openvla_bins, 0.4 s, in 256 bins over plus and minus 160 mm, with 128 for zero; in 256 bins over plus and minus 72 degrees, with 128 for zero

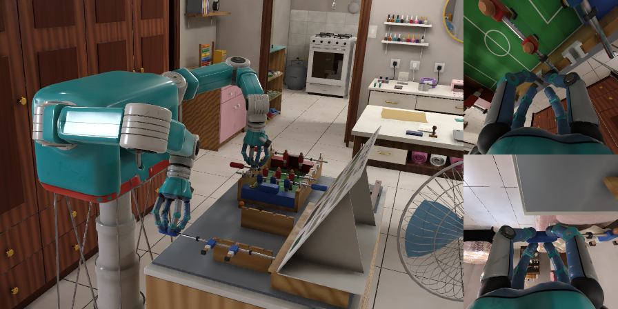R -159 184 1203, -17 97 -18, 46 -8 -88, 21, tips 0 -19 121, 20 0 123, 0 16 123, -15 0 122. L 81 29 1674, -2 91 40, -37 37 -85, 22, tips 0 17 122, 19 0 123, 0 -18 123, -18 0 123. Base. Camera 675, 4 -94 -33

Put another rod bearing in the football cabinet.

129 128 130 128 128 128 13 128 128 128 128 128 128 128 128 128 128 128 128 128 127 128 128 128 128 60 128 130 128 128 128 128 128 128 128 128 128 128 128 128 128
